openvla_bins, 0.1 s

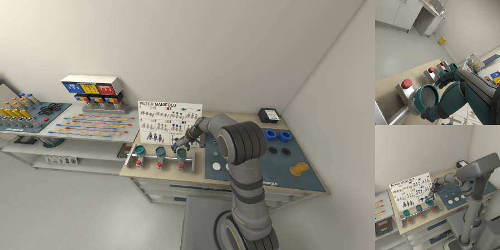R -35 146 715, -3 69 72, -99 8 -12, 59, tips 12 3 104, 18 75 106, 4 75 105. Base. Camera 1550, 0 -69 -73

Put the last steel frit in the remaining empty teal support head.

128 128 128 128 128 128 190 128 128 128 128 128 128 128 128 128 128 128 128
